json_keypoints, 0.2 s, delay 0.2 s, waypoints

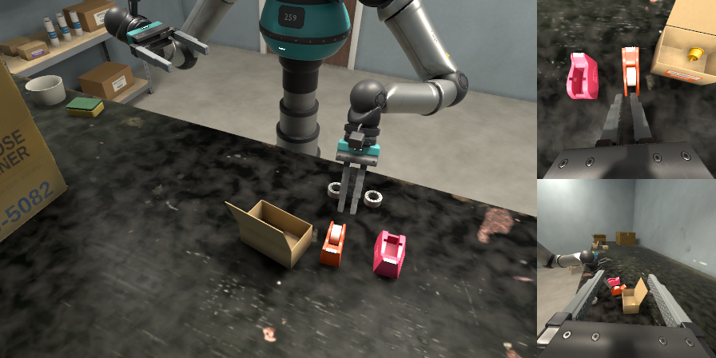R 367 -103 329, 28 96 -7, 96 -28 -5, 80. L 366 258 65, 46 7 -89, 17 -99 1, 14. Camera 919 347 623, -67 -33 -66, -43 90 -1
{"right": {"points": [332.8, -218.0, 337.2, 318.6, -89.0, 331.2, 414.4, -117.4, 326.3]}, "left": {"points": [311.5, 249.4, 171.0, 369.3, 241.4, 64.8, 363.4, 274.9, 64.5]}}

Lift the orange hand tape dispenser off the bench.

{"right": {"points": [332.8, -218.0, 337.2, 318.6, -88.9, 331.3, 414.3, -117.3, 326.4]}, "left": {"points": [323.8, 252.7, 146.3, 380.8, 245.4, 39.6, 375.0, 278.9, 39.6]}}
